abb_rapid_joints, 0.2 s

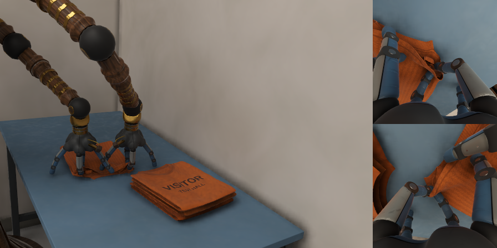R joints 101 65 -136 95 57 -47 -30, 362 -553 820, 7 8 -99, 70 71 11, 0, tips 0 -12 175, 116 0 177, 2 6 171, -116 0 177. L joints -60 47 -74 38 46 -70 138, 202 -425 822, 9 6 -99, -82 -57 -11, 1, tips 0 10 174, 124 0 174, 0 -11 173, -116 0 177. Torso joints 614. Base. Camera -888 -1378 1489, 87 39 -30, 43 -90 7
T_ROB_R: MoveAbsJ [100.8,65.2,-135.9,94.8,57.0,-46.9,-30.3], vmax, fine, tool0;
T_ROB_R: g_MoveTo 0.0;
T_ROB_R: Set_thumb [0.0,-12.4,174.7];
T_ROB_R: Set_index [116.2,0.0,176.9];
T_ROB_R: Set_middle [1.7,6.4,171.3];
T_ROB_R: Set_ring [-115.8,0.0,176.7];
T_ROB_L: MoveAbsJ [-60.3,47.4,-74.4,38.1,46.2,-70.0,137.7], vmax, fine, tool0;
T_ROB_L: g_MoveTo 1.2;
T_ROB_L: Set_thumb [0.0,10.2,173.6];
T_ROB_L: Set_index [123.8,0.0,174.3];
T_ROB_L: Set_middle [-0.4,-10.6,172.9];
T_ROB_L: Set_ring [-115.9,0.0,177.1];
Set_torso [614.1];
Set_base [0.0,0.0,0.0];

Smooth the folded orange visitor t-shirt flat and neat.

T_ROB_R: MoveAbsJ [101.7,65.8,-135.8,96.4,56.1,-47.4,-29.1], vmax, fine, tool0;
T_ROB_R: Set_thumb [0.0,5.6,162.5];
T_ROB_R: Set_index [115.0,0.0,177.3];
T_ROB_R: Set_middle [-0.3,-15.6,155.3];
T_ROB_R: Set_ring [-115.5,0.0,176.5];
T_ROB_L: MoveAbsJ [-58.8,47.2,-74.7,41.0,45.4,-71.5,138.7], vmax, fine, tool0;
T_ROB_L: g_MoveTo 0.0;
T_ROB_L: Set_thumb [0.0,-8.5,160.3];
T_ROB_L: Set_index [128.9,0.0,170.8];
T_ROB_L: Set_middle [-0.3,17.8,150.8];
T_ROB_L: Set_ring [-116.2,0.0,176.9];
Set_base [0.0,-0.2,0.0];
